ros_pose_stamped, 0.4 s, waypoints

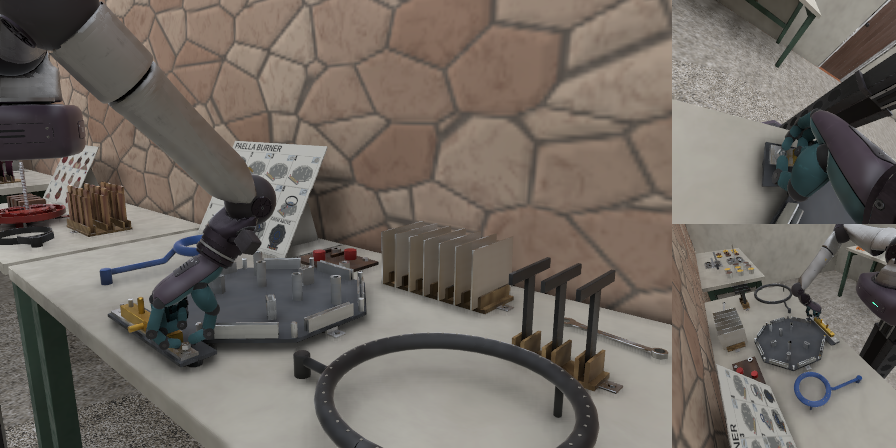R 255 -266 846, 0 -1 -100, -100 6 0, 3, tips 18 33 107, 19 58 109, 6 44 67, -10 41 60, -22 41 54. Base. Camera 157 -1024 1189, 41 89 -22, 91 -42 -2
pose: {position: {x: 0.2549, y: -0.2662, z: 0.8464}, orientation: {x: 0.687, y: -0.726, z: 0.001, w: 0.003}}
gripper: {position: 0.0028}
thumb: {thumb_x: 0.0178, thumb_y: 0.0331, thumb_z: 0.1066}
index: {index_x: 0.0186, index_y: 0.0576, index_z: 0.1086}
middle: {middle_x: 0.0064, middle_y: 0.0441, middle_z: 0.0671}
ring: {ring_x: -0.0098, ring_y: 0.0410, ring_z: 0.0599}
little: {little_x: -0.0217, little_y: 0.0407, little_z: 0.0543}
base: {forward: 0.0000, left: 0.0000, turn_left: 0.000}

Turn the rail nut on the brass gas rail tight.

pose: {position: {x: 0.2559, y: -0.2669, z: 0.8454}, orientation: {x: 0.484, y: -0.875, z: -0.002, w: -0.002}}
gripper: {position: 0.0000}
thumb: {thumb_x: 0.0186, thumb_y: 0.0454, thumb_z: 0.1004}
index: {index_x: 0.0204, index_y: 0.0450, index_z: 0.1013}
middle: {middle_x: 0.0063, middle_y: 0.0441, middle_z: 0.0668}
ring: {ring_x: -0.0098, ring_y: 0.0411, ring_z: 0.0595}
little: {little_x: -0.0214, little_y: 0.0407, little_z: 0.0542}
base: {forward: -0.0002, left: 0.0000, turn_left: 0.000}
